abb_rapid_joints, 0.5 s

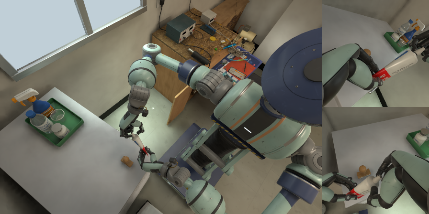R joints -9 77 23 135 76 -81 82, 409 -334 1032, -2 50 -87, 83 -47 -29, 13, tips 17 27 106, 17 66 108, 7 44 74, -10 40 66. L joints 67 8 -92 98 38 -29 116, 414 -271 951, -41 -81 -41, -91 36 21, 7, tips 16 -35 125, 21 -58 126, 4 -56 126, -12 -52 121. Torso joints 410. Camera 557 -120 1785, -39 -27 -88, -68 72 8
T_ROB_R: MoveAbsJ [-9.1,77.5,22.7,135.1,76.1,-81.4,81.7], vmax, fine, tool0;
T_ROB_R: g_MoveTo 12.9;
T_ROB_R: Set_thumb [17.3,27.2,106.1];
T_ROB_R: Set_index [17.5,66.4,107.9];
T_ROB_R: Set_middle [6.5,43.9,74.2];
T_ROB_R: Set_ring [-10.1,40.1,65.8];
T_ROB_L: MoveAbsJ [67.3,8.1,-91.6,98.0,38.3,-29.0,116.3], vmax, fine, tool0;
T_ROB_L: g_MoveTo 6.7;
T_ROB_L: Set_thumb [16.2,-35.2,125.1];
T_ROB_L: Set_index [21.0,-57.6,125.8];
T_ROB_L: Set_middle [3.8,-56.1,125.6];
T_ROB_L: Set_ring [-12.2,-51.9,121.1];
Set_torso [409.7];

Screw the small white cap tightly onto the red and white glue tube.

T_ROB_R: MoveAbsJ [-14.0,63.4,31.7,129.6,85.7,-71.8,33.6], vmax, fine, tool0;
T_ROB_R: g_MoveTo 13.3;
T_ROB_R: Set_thumb [17.7,26.5,106.3];
T_ROB_R: Set_middle [6.5,43.9,74.3];
T_ROB_R: Set_ring [-10.1,40.3,65.1];
T_ROB_L: MoveAbsJ [67.3,8.2,-91.6,98.0,38.3,-28.9,116.3], vmax, fine, tool0;
T_ROB_L: g_MoveTo 0.0;
T_ROB_L: Set_thumb [17.3,-53.1,119.1];
T_ROB_L: Set_index [20.2,-43.3,119.8];
T_ROB_L: Set_middle [3.8,-55.5,125.5];
T_ROB_L: Set_ring [-12.2,-50.9,121.1];
